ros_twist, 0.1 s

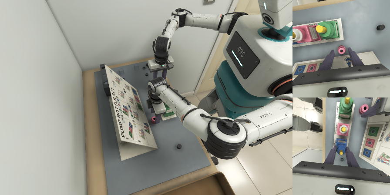R 452 -102 126, 0 0 -100, 97 23 0, 37. L 488 94 65, -1 0 -100, -26 97 0, 58. Base. Camera 541 467 754, -1 -59 -81, -100 3 -1

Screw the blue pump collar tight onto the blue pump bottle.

right_twist: {linear: {x: 0.017, y: -0.002, z: -0.001}, angular: {x: -0.08, y: 0.02, z: -2.11}}
right_gripper: {position: 0.030}
left_twist: {linear: {x: 0.000, y: 0.000, z: 0.000}, angular: {x: 0.00, y: 0.00, z: 0.00}}
left_gripper: {position: 0.058}
cmd_vel: {linear: {x: 0.000, y: 0.000}, angular: {z: 0.00}}
